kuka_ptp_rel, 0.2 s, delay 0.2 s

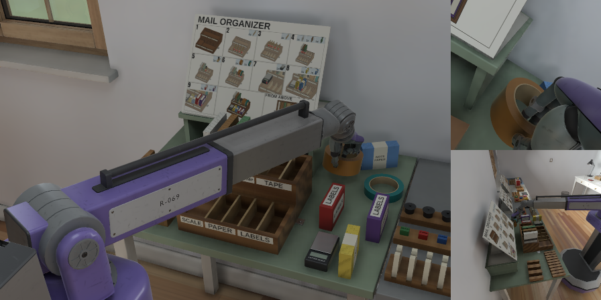R joints 25 83 262 19 -52 -24, 825 -287 880, -3 10 -99, 99 -11 -4, 11, tips 15 35 121, 23 61 123, 6 61 122, -8 29 69, -16 30 60. Torso joints 676. Base. Camera -531 -626 1822, 75 38 -54, 41 -91 -7

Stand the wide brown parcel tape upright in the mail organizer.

PTP_REL {A1 0.38, A2 1.94, A3 11.1, A4 -0.83, A5 -6.79, A6 7.07}
GRIP(0.0)
SET_ring({ring_x 0.1, ring_y 0.7, ring_z -1.0})
SET_little({little_x -0.9, little_y 0.9, little_z -1.0})
